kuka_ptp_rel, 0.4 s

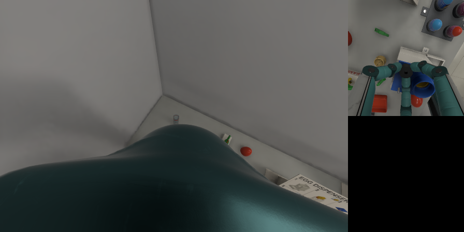R joints 97 15 76 37 -72 110, 87 -432 143, -1 -5 -100, -82 57 -2, 20, tips 0 -18 151, 16 9 151, -16 9 151. Torso joints 840. Base. Camera 90 10 962, 42 6 -91, 15 -99 0

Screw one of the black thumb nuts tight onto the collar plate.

PTP_REL {A1 -5.62, A2 -5.04, A3 6.72, A4 -23.28, A5 17.31, A6 45.81}
GRIP(4.7)
SET_index({index_x 0.1, index_y 0.0, index_z 1.0})
